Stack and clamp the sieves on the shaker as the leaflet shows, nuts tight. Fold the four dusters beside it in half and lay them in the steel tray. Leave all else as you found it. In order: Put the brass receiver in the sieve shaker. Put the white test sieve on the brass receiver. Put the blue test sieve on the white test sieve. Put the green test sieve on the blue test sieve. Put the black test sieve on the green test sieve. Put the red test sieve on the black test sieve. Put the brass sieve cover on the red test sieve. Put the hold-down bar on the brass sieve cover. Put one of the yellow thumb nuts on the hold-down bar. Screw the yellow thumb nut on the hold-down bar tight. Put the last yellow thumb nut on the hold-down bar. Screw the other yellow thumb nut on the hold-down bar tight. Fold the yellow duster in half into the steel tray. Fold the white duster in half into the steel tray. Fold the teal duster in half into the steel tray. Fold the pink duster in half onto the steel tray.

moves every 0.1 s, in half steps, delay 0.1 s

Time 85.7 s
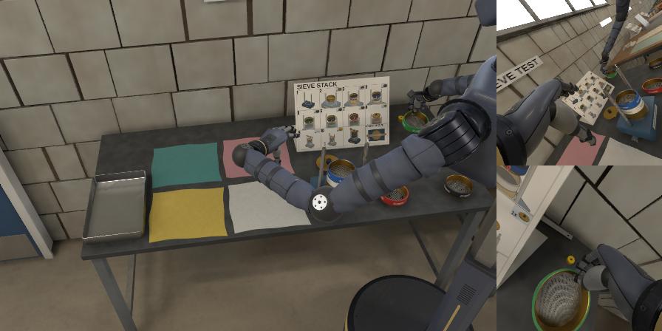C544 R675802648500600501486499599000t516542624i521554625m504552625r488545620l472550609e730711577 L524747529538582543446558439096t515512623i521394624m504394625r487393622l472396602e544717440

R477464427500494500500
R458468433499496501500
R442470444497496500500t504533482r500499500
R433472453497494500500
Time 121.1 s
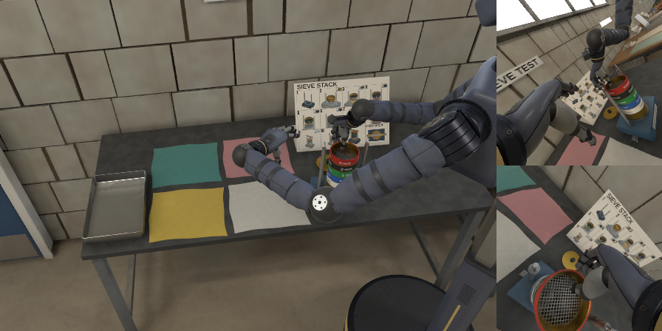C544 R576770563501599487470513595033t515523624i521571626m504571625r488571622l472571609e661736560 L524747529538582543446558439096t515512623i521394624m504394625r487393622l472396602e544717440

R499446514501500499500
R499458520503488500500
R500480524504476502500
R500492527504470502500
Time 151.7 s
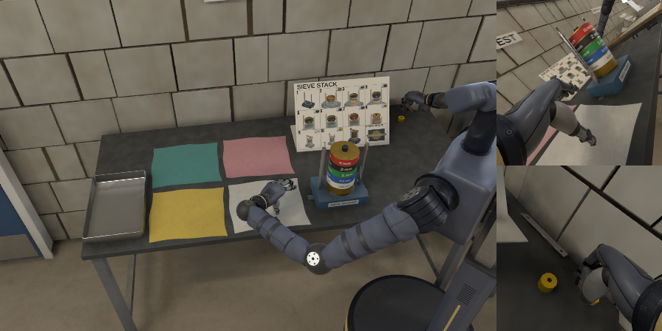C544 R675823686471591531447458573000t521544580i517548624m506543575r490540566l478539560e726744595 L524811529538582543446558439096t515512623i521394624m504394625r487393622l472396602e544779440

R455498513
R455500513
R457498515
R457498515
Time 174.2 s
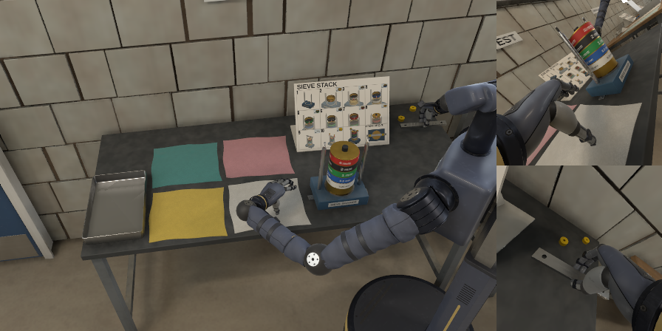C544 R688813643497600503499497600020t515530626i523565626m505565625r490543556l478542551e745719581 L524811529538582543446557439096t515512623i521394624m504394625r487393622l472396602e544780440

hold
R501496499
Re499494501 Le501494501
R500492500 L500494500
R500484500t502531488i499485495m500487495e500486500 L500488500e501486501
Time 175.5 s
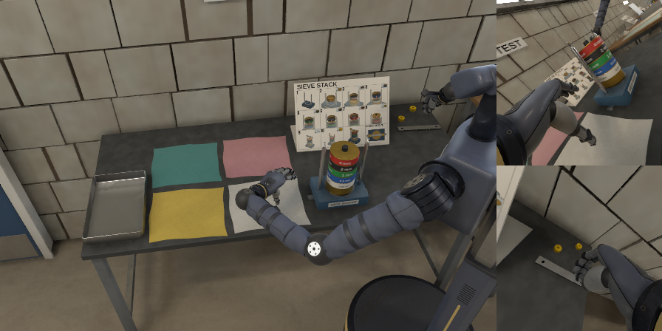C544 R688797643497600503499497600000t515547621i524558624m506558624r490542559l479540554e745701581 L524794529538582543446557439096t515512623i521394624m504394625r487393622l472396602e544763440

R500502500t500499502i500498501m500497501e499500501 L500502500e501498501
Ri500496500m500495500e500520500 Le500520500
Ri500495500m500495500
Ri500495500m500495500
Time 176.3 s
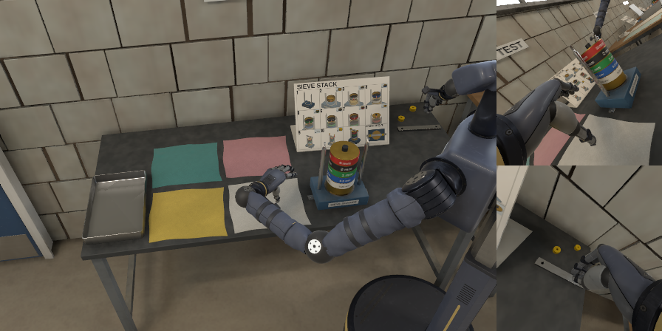C544 R688796643497600503499497600000t515543624i524552625m507552626r490540566l479539559e745702581 L524793529538582543446558439096t515512623i521394624m504394625r487393622l472396602e544763440

R499522514499498499500t500476501i501521501m500521501
R499528520t500475500i500521500m500518500
R499528523499498499500i499514499m500514499
R499528523
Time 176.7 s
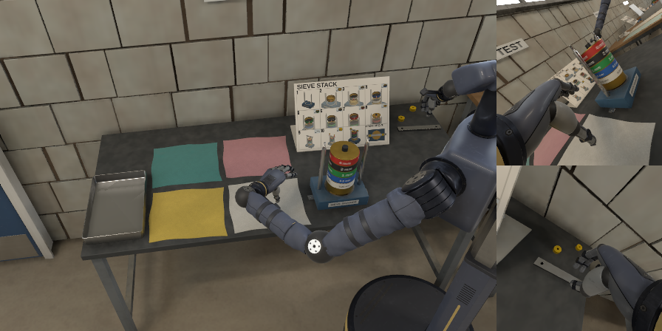C544 R688800646498600502498498600032t515524625i525571626m507570626r490540566l479539559e744705583 L524793529538582543446558439096t515512623i521394624m504394625r487393622l472396602e544763440

R499530520499498499500
R499530520
R499532517500498497500
R501534516
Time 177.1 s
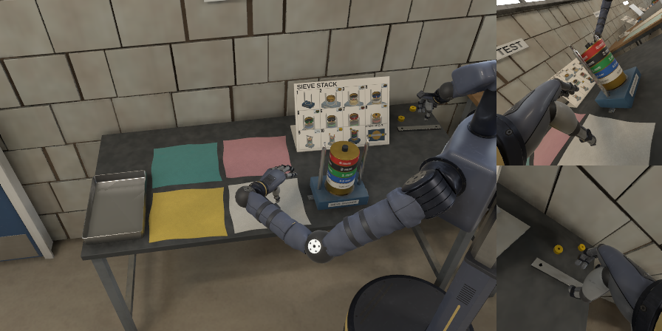C544 R688808651499600501496499600045t515516624i524577625m507577625r490540566l479539559e740713586 L524793529538582543446558439096t515512623i521394624m504394625r487393622l472396602e544763440

R499534511
R498534507500500500500
R500532503
R501530501500500500500
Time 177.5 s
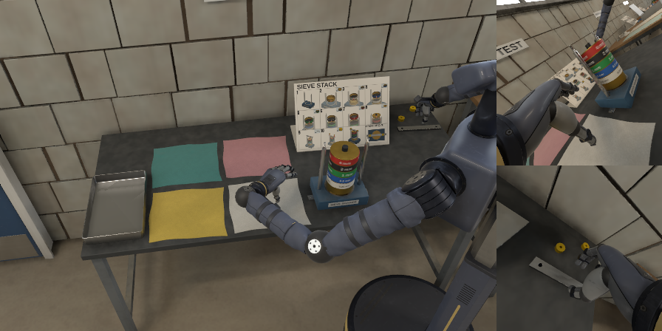C544 R688816653500600500495500600046t515516624i524577625m507577625r490540566l479539559e738719588 L524793529538582543446557439096t515512623i521394624m504394625r487393622l472396602e544763440

R500524500
R500516500
R500508500
R500502500
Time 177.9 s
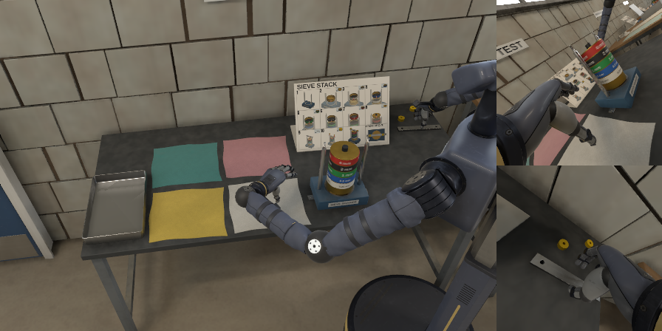C544 R688821653500600500495500600046t515516624i524577625m507577625r490540566l479539559e737721589 L524793529538582543446557439096t515512623i521394624m504394625r487393622l472396602e544763440

hold
hold
R500508497
R502516496
R502518496
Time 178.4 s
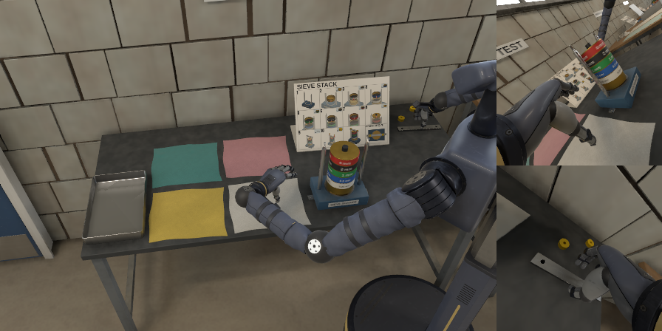C544 R688821653500600500495500600046t515516624i524577625m507577625r490540566l479539559e737722589 L524793529538582543446558439096t515512623i521394624m504394625r487393622l472396602e544763440

R502518496500498500500
R500518497
R501514499
R501510499
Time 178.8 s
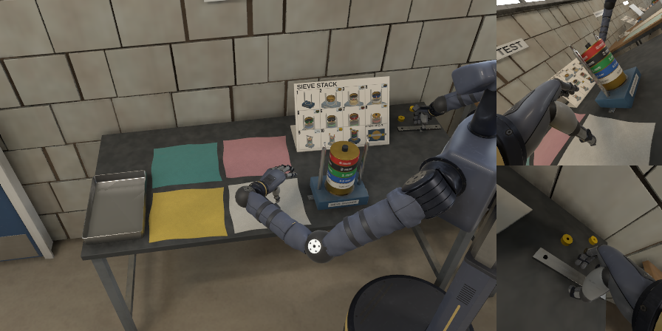C544 R688826652500600500495500600046t515516624i524577625m507577625r490540566l479539559e736724589 L524793529538582543446558439096t515512623i521394624m504394625r487393622l472396602e544763440

R500506500
hold
hold
hold
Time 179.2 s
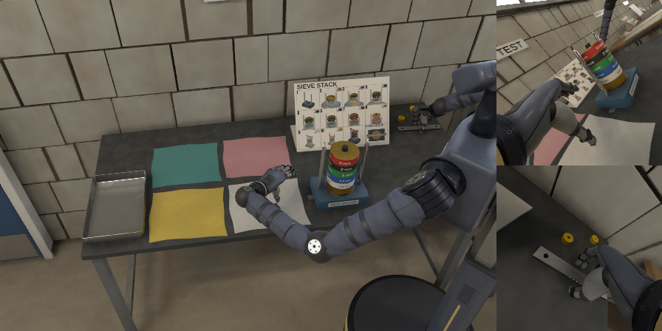C544 R688827653500600500495500600046t515516624i524577625m507577625r490540566l479539559e736725589 L524793529538582543446558439096t515512623i521394624m504394625r487393622l472396602e544763440

Rt500506500i500495500m500496500
hold
Rm500496500
Ri500495500m500496500
Rt500505500i500495500m500496500
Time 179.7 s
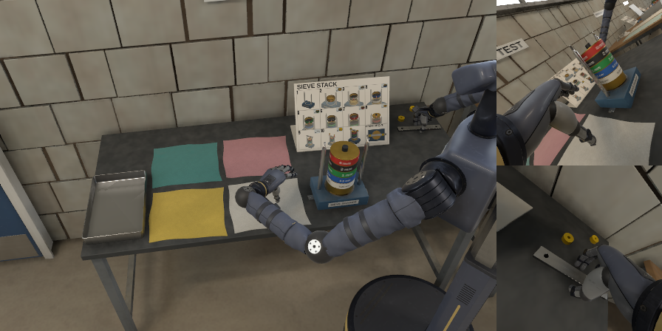C544 R688826652500600500495500600039t515519624i524573625m507572625r490540566l479539559e736725589 L524793529538582543446558439096t515512623i521394624m504394625r487393622l472396602e544763440

Ri500495500m500496500
Rt500505500i500494500m500496500
Rt500505500i500494500m500496501
Rt501506500i500495500m500496501
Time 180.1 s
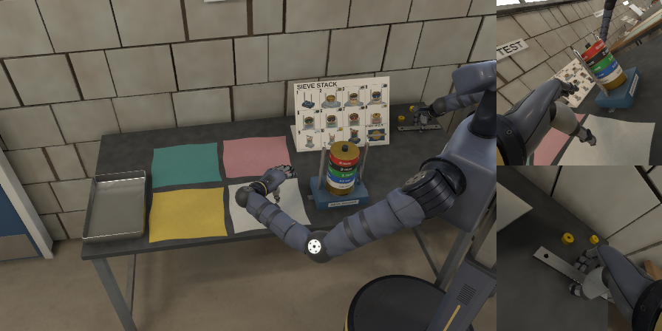C544 R688826652500600500495500600031t515521625i524567626m507568625r490540566l479539559e736725589 L524793529538582543446558439096t515512623i521394624m504394625r487393622l472396602e544763440

Rt500506500i500499500m500495500
Rt500506500m500499500
Rt500507500
Rt500508499
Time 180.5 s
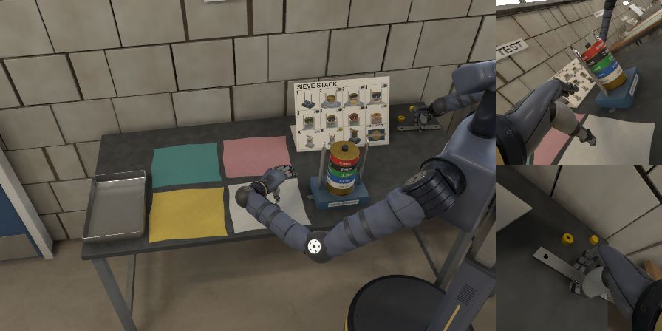C544 R688826653500600500495500600027t515524625i524567626m507566626r490540566l479539559e736725589 L524793529538582543446558439096t515512623i521394624m504394625r487393622l472396602e544763440

Rt500509499
Rt500509499
Rt500503499i500498499m500498499
Rt501507498i499495499m499496498l500501500
Rt501512496i499493498m499493497r500500497l500501498
Rt502516495i499492498m499492497l501500497
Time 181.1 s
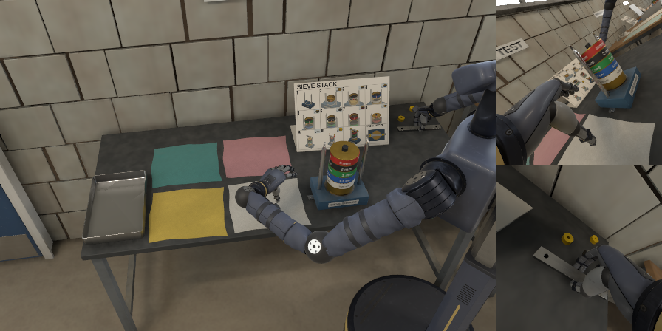C544 R688826652500600500495500600023t514528625i524566625m506566625r490540565l479539559e736725589 L524793529538582543446558439096t515512623i521394624m504394625r487393622l472396602e544763440

Rt502516496m500493498r500500497l501500497
Rt502515496r500500497l501501497
Rr500500497l501500498
Rl500500498
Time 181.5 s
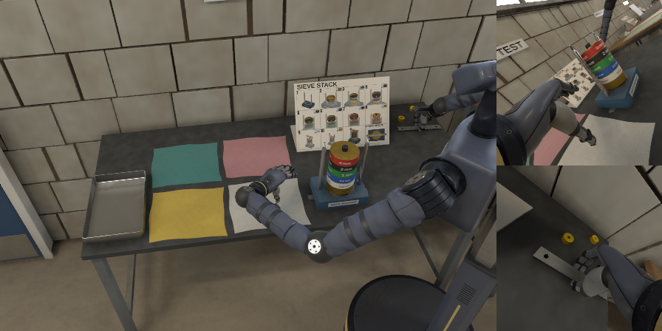C544 R688826652500600500495500600021t515529624i524565625m506565625r490540561l479540555e736725589 L524793529538582543446558439096t515512623i521394624m504394625r487393622l472396602e544763440

Rr500501497l500500498
hold
R500502500
R500498500r500501498l500501498
R500494500
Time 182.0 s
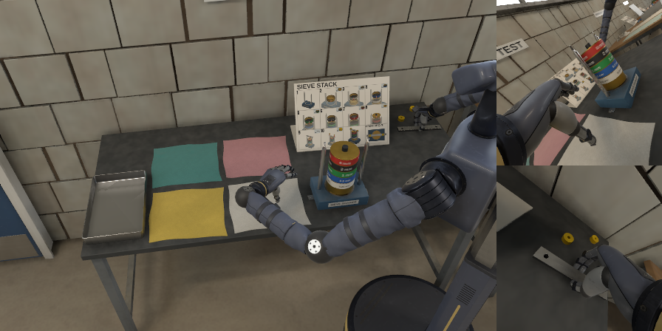C544 R688826652500600500495500600021t515529624i524565625m507565625r490541558l479540553e736724589 L524793529538582543446558439096t515512623i521394624m504394625r487393622l472396602e544763440

R500490500
R500484500t501514496r499501499l500501499
R500480500
R500478500
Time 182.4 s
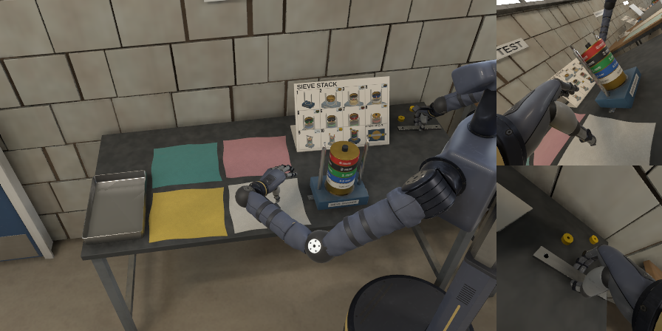C544 R688825652500600500494500600021t515529624i524565625m507565625r490542557l478541551e736723589 L524793529538582543446557439096t515512623i521394624m504394625r487393622l472396602e544763440

R499478499
R499480499
R501482499
R501486499
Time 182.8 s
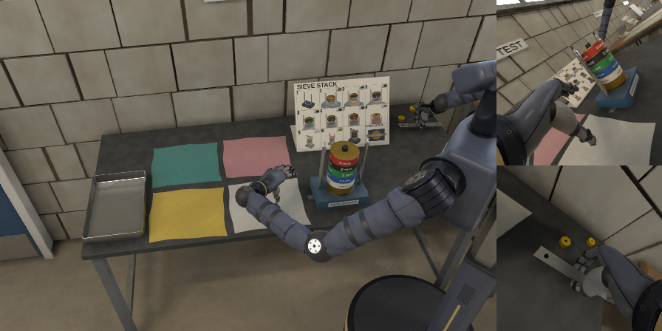C544 R688821652500600500495500600021t515529624i524565625m507565625r490542556l478542551e737720588 L524793529538582543446557439096t515512623i521394624m504394625r487393622l472396602e544763440

R499490499
R499492499
hold
hold
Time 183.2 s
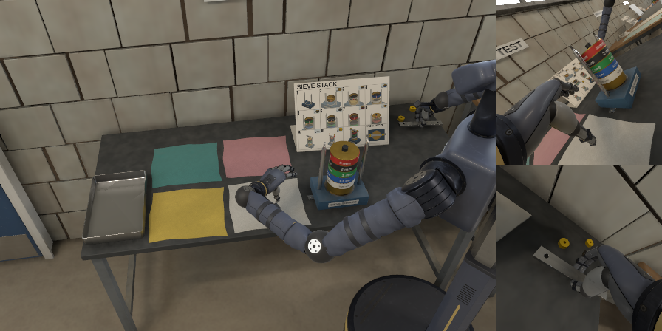C544 R688819652500600500495500600021t515529624i524565625m507565625r490542556l478542551e738719588 L524793529538582543446557439096t515512623i521394624m504394625r487393622l472396602e544763440

hold
R499496490
R498496480
R496498469
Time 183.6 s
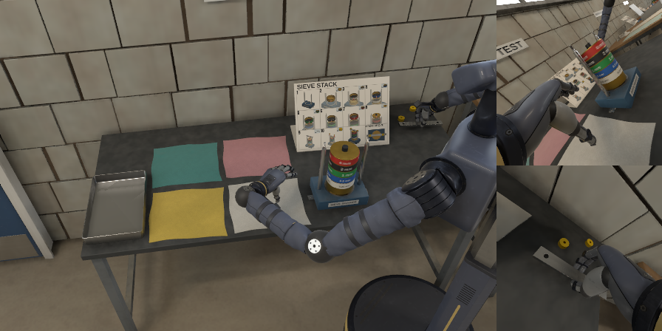C544 R688819651500600500495500600021t515529624i524565625m507565625r490542556l478542551e738719588 L524793529538582543446557439096t515512623i521394624m504394625r487393622l472396602e544763440

R496498460500498500500
R494496449
R492496443500498500500
R492498440
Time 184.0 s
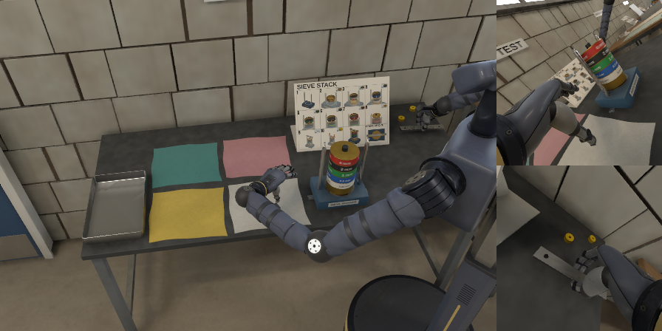C544 R687819641500600500494500600021t514529624i524565625m507565625r490542556l478542551e740715587 L524793529538582543446557439096t515512623i521394624m504394625r487393622l472396602e544763440

R491498439500496500500
R486496443
R479498444499498499500
R470498449499498499500
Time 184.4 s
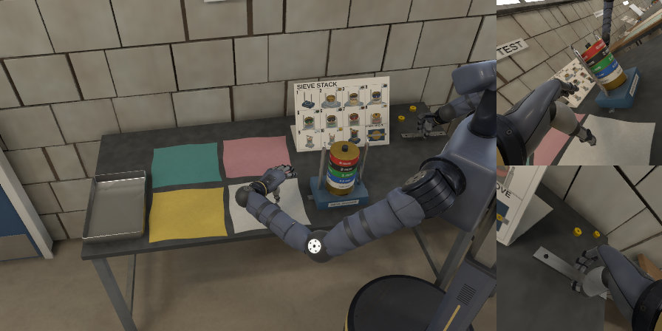C544 R684819629500600501492499600021t514529624i524565625m507565626r490542556l478542551e741714586 L524793529538582543446557439096t515512623i521394624m504394625r487393622l472396602e544763440

R461498454500496500500
R454496464
R448496469
R445496474500498500500
